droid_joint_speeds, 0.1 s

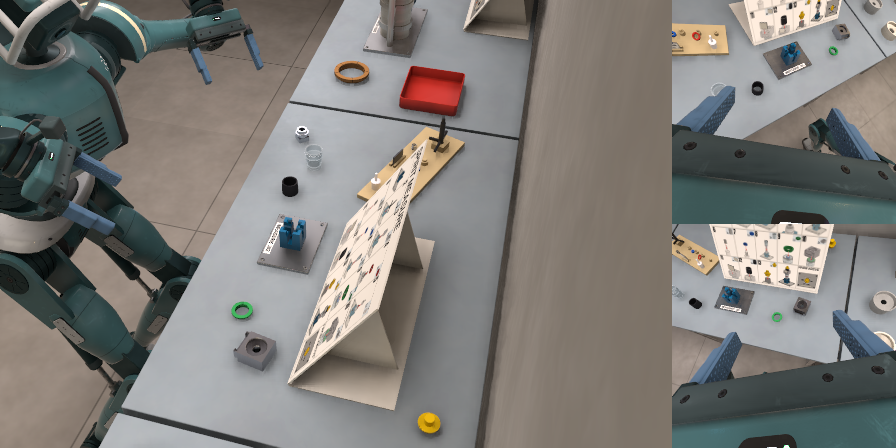R joints 70 127 -22 139 -54 64 11, 285 -323 343, 72 17 -67, 29 -95 8, 110. L joints 45 56 -1 142 -84 93 23, 343 180 267, 48 -57 -66, -73 -68 6, 110. Torso joints 360. Base. Camera 752 -1073 1092, -11 71 -70, 99 15 1

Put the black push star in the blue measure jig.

[0.01, 0.00, -0.01, 0.00, 0.00, 0.00, -0.01, 0.00, 0.01, 0.00, -0.01, 0.00, 0.00, 0.00, 0.01, 0.00, 0.000, 0.054, -0.150, -0.16]
